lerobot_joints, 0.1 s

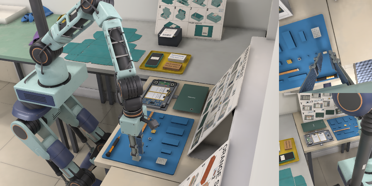R joints -4 48 -43 91 38 55 -52, 522 -231 823, 0 0 -100, 0 -100 0, 25. Torso joints 283. Base. Camera 889 -959 1642, -35 75 -57, 93 37 -8
{"j1.pos": -3.6, "j2.pos": 48.2, "j3.pos": -42.6, "j4.pos": 91.4, "j5.pos": 37.7, "j6.pos": 55.3, "j7.pos": -51.6, "grip.pos": 18, "t1.pos": 282.6, "forward.pos": 0.0, "left.pos": 0.0, "turn_left.pos": 0.0}

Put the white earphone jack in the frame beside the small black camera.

{"j1.pos": -3.4, "j2.pos": 48.6, "j3.pos": -42.2, "j4.pos": 91.5, "j5.pos": 37.9, "j6.pos": 54.8, "j7.pos": -51.8, "grip.pos": 18, "t1.pos": 282.6, "forward.pos": 0.0, "left.pos": 0.0, "turn_left.pos": 0.0}
